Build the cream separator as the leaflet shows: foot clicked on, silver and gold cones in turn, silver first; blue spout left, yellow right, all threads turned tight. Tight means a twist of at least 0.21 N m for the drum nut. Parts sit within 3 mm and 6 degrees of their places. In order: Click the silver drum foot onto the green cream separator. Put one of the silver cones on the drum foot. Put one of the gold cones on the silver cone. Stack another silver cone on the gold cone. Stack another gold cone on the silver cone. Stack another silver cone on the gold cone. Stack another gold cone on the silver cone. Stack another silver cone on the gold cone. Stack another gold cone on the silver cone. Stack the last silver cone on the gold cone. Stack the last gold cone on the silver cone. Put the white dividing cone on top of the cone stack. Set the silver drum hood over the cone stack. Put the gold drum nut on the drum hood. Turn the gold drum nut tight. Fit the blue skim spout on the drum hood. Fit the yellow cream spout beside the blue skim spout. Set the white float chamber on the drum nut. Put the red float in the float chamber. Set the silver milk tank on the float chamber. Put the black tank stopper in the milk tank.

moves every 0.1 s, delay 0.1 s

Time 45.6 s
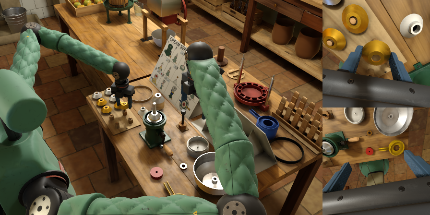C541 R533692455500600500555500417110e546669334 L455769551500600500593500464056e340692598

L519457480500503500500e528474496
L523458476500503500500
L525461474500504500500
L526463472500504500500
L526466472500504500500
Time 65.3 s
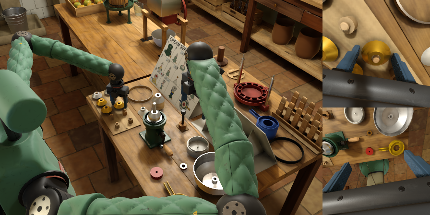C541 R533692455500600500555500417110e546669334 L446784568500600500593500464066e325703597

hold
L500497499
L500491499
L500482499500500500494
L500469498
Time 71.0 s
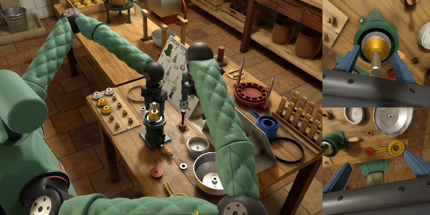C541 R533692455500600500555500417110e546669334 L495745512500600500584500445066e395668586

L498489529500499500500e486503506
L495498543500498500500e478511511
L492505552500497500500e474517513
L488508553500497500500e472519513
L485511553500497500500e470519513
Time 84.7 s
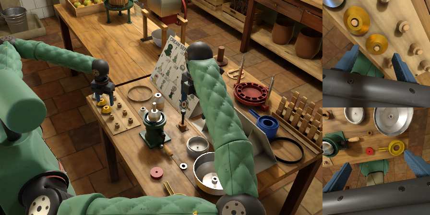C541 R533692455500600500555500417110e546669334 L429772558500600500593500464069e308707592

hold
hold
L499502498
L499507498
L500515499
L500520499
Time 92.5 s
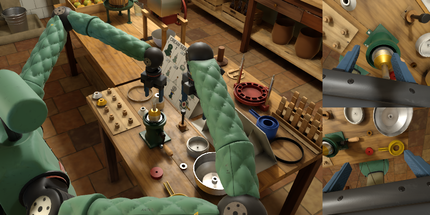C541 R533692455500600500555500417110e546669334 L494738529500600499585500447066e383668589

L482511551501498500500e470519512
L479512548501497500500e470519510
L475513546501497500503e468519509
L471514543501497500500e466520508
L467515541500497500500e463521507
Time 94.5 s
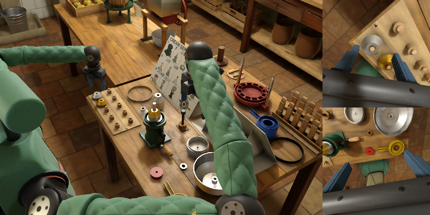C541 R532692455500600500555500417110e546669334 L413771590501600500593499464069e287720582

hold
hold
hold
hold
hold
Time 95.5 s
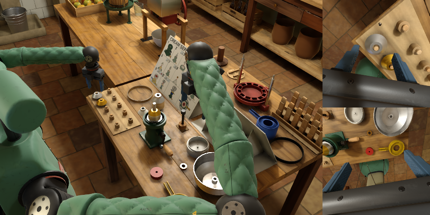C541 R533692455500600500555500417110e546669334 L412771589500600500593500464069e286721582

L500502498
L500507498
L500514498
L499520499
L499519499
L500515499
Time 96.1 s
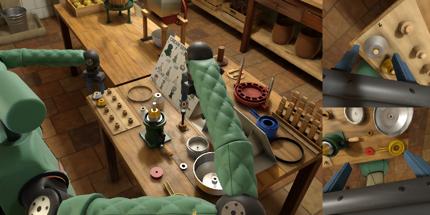C541 R533692455500600500555500417110e546669334 L412778589500600500593500464069e286721582

L500508499
L500504499
hold
hold
L499498499500500500481
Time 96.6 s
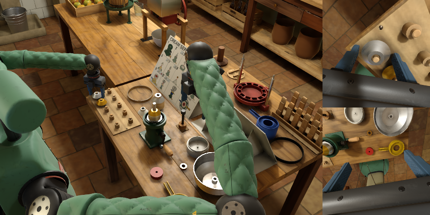C541 R533692455500600500555500417110e546669334 L412783589500600500593500464069e286722582

hold
hold
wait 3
L500497499
L500490499
L500480499
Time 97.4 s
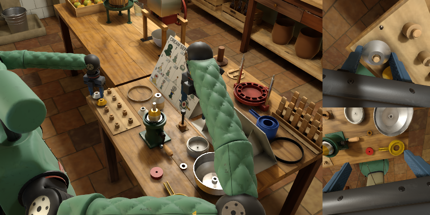C541 R533692455500600500555500417110e546669334 L412783589500600500593500464056e286722582

L501467498
L503457495
L512455487500501500500
L522457478500502500500
L529463472500502501500e536472518
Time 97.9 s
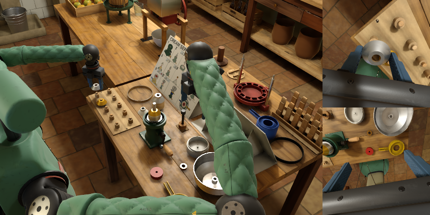C541 R533692455500600500555500417110e546670334 L414766587501600500593499463056e288719583

L532467469500503501500e539465518
L535469466500503500500
L535473465500503499500
L536476464
L538476464500502500500
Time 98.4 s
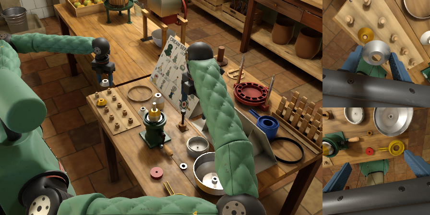C541 R533692455500600500555500417110e546669334 L432749570500600500591500459056e308702592

L538478463500503500500e554464509
L538479463499503500500e553466506
L538480462499503499500e555466502
L538482463500503499500
L539482462500503499500
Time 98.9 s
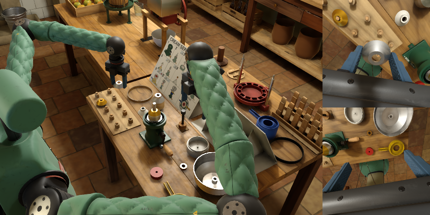C541 R533692455500600500555500417110e546669334 L453738551499600500589500455056e335684595

L538484462500503500500
L539485462500503500500e558475493
L539486462500503500500e558474489
L539487461500503499500e557478487
L539489462500503499500e557483486
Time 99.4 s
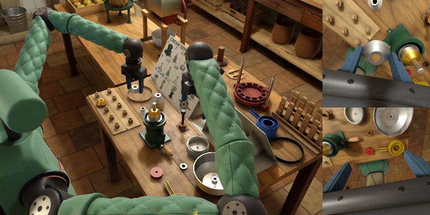C541 R533692455500600500555500417110e546669334 L474730531499600500586501450056e365669592

L538494463500503499500e556487484
L534498466499502500500e551491484
L524503476499502500500e537497489
L513506487
L504505495
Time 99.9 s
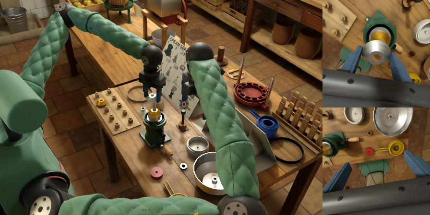C541 R533692455500600500555500417110e546669334 L494728513499600500584501446056e390661584

L500501499500500499500
hold
hold
hold
hold
L498499501
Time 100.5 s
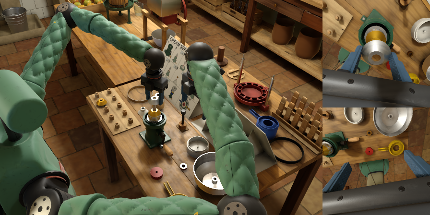C541 R533692455500600500555500417110e546669334 L495730511500600500584500445056e393661584

hold
L498499501
hold
hold
hold
L499505500
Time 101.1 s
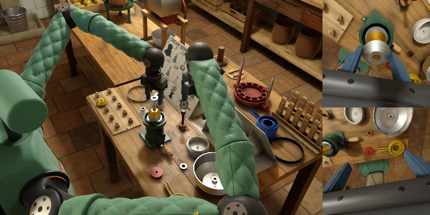C541 R533692455500600500555500417110e546669334 L495730512500600500584500445056e392661584

L498512500
L498518500
L499521500
L499524500
L499524500e509511502
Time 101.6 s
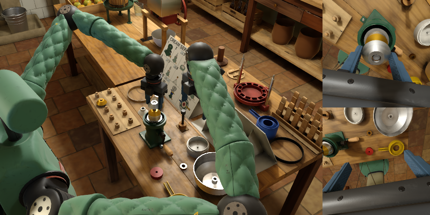C541 R533692455500600500555500417110e546669334 L495737512500600500584500445056e394665585

L499518500
L499510499
L498504500
hold
L499499500
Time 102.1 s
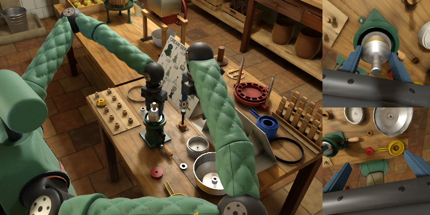C541 R533692455500600500555500417110e546669334 L495746512500600500584500445056e395668586

hold
hold
L499499500500500500510
hold
hold
hold
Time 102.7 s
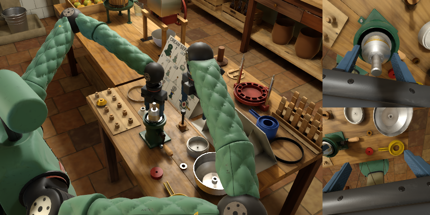C541 R533692455500600500555500417110e546669334 L495746512500600500584500445066e396668586

L499497500
L499490500
L499482500
L499477502
L499476506
L498483520500499500500e490499503
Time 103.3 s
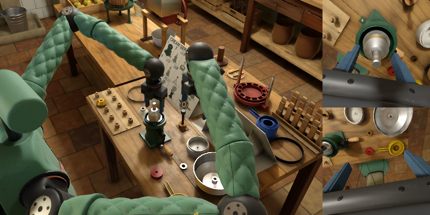C541 R533692455500600500555500417110e546669334 L495740512500600500584500445066e394666585

L498493535e484506507
L495501547500498500500e479514511
L491507551500497500500e475518513
L487509553500497499500e471519513
L483512550500497500500e471519512
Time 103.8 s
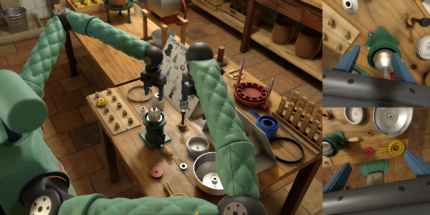C541 R533692455500600500555500417110e546669334 L493738531500600500585500448066e382669590

L479514548501497500500e469520512
L475515546501497500503e468521511
L471517542501497500500e465520509
L467518538500497500500e464520507
L462518533500497500500e461522506
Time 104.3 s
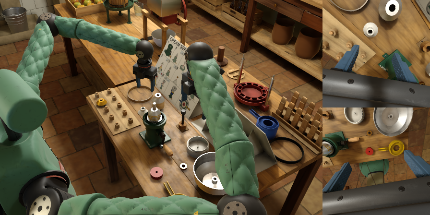C541 R533692455500600500555500417110e546669334 L481746557500600500588500453069e361679596

L458518529501497500500e458521504
L456519524501497500500
L454519520500497500500
L452519515500497500500
L451518510500497501500
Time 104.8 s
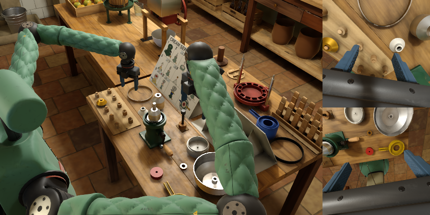C541 R533692455500600500555500417110e546669334 L459757573501600500591499458069e334692597

L450517505500497501500
L448517501e451526489
L450516497501498500500e454523486
L454514495501497500500
L466510494
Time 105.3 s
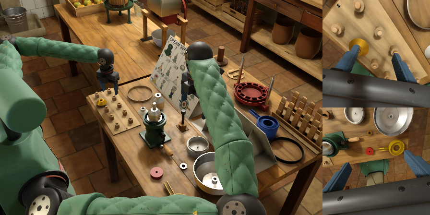C541 R533692455500600500555500417110e546669334 L431768576501600500593499462069e305708591

L479506495
L490502497
L497500498
hold
hold
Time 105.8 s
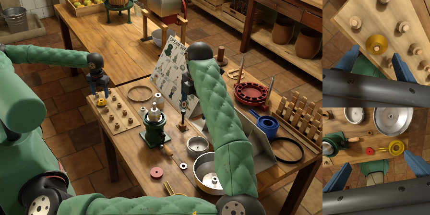C541 R533692455500600500555500417110e546669334 L420772574501600500593500464069e294715587

hold
hold
L500498498
L501497498
hold
hold
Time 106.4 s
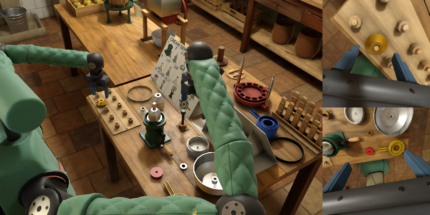C541 R533692455500600500555500417110e546669334 L421771574500600500593500464069e295715587

hold
L499503498
L499508498
L499515499
L500520499
L500519499
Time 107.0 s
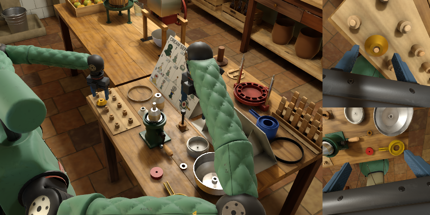C541 R533692455500600500555500417110e546669334 L420775574500600500593500464069e295715587

L500514499
L500509498500500500500
L499505498
hold
L500499499
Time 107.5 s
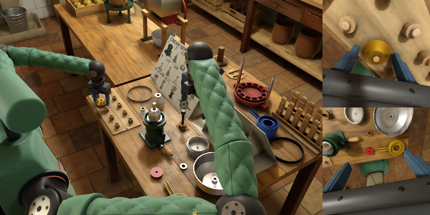C541 R533692455500600500555500417110e546669334 L420783574500600500593500464069e295716587

L500498499500500500481
hold
hold
hold
L500497499
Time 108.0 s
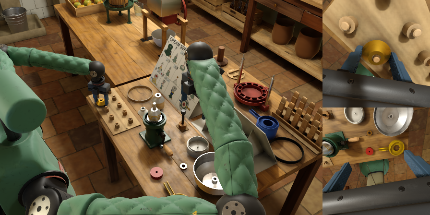C541 R533692455500600500555500417110e546669334 L420783574500600500593500464056e295716587

L500490499
L500481499
L500469498
L503459496
L512457489
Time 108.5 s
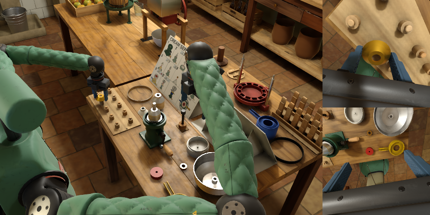C541 R533692455500600500555500417110e546669334 L421774573500600500593500464056e295715587

L522459481500502501500e532474514
L530462475500503501500e541467516
L533466472500502500500e544464514
L535468469500503500500e549463512
L536470468500503500500
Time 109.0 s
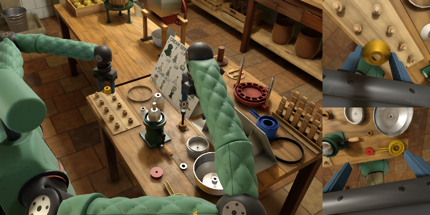C541 R533692455500600500555500417110e546669334 L435754562500600500592501460056e311702593

L536473467499503499500
L538473467499503499500
L537475468500503500500e554467502
L538477467500503500500e555466499
L539477466500503499500e556469496
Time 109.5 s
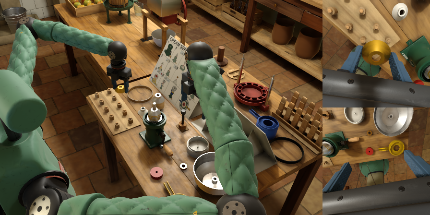C541 R533692455500600500555500417110e546669334 L455740545499600500589501455056e337684596

L538478466500503499500e556472493
L538480466500503500500e557475491
L539482466500504500500e557478489
L541484465500504499500e557481487
L539486466500503499500e555484485
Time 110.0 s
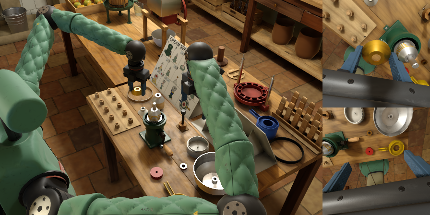C541 R533692455500600500555500417110e546669334 L477730526499600500586501449056e367668591

L538491467500503500500e555487484
L533498471499503500500e547493486
L523504480
L511508489500501499500
L502506497
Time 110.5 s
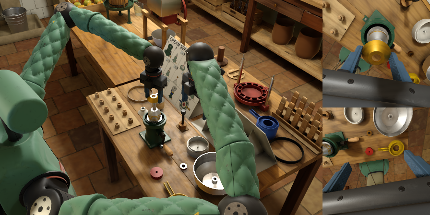C541 R533692455500600500555500417110e546669334 L495728512499600500584501446056e391661584

L499501500
hold
hold
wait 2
L498499501
hold
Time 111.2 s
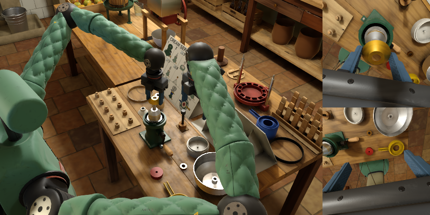C541 R533692455500600500555500417110e546669334 L496730511500600500584500445056e393661584

L498499501
L498499500
hold
hold
L499504499
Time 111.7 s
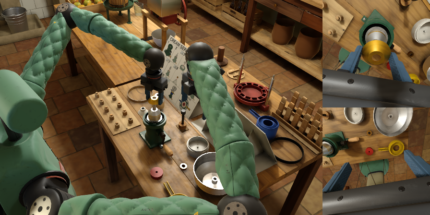C541 R533692455500600500555500417110e546669334 L495730512500600500584500445056e392661584

L499511499
L499517500
L499520500500500499500
L498523500e507511503
L498522500e508510502
